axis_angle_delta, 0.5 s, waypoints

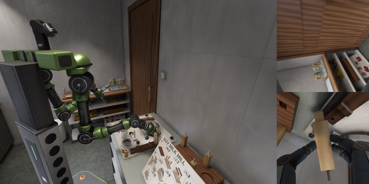R 385 -584 126, 56 -20 -81, 0 97 -24, 23, tips 0 -19 144, 12 21 146, -12 22 146. L 598 58 281, 90 -28 -33, -30 14 -94, 126, tips 0 103 127, 12 -102 129, -12 -102 129. Base. Camera -405 -867 805, 82 45 -36, 48 -88 -1

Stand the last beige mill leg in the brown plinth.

right position: -2.5 -8.9 -0.1; rotation: 0.12 -0.82 -0.56 37.0; gripper: 0.9; thumb: 0.0 3.2 -1.7; index: 0.0 -2.9 -1.3; middle: 0.0 -2.9 -1.3
left position: 0.0 0.0 0.0; thumb: 0.0 0.0 0.0; index: 0.0 0.0 0.0; middle: 0.0 0.0 0.0
base: 0.0 0.0 0.0
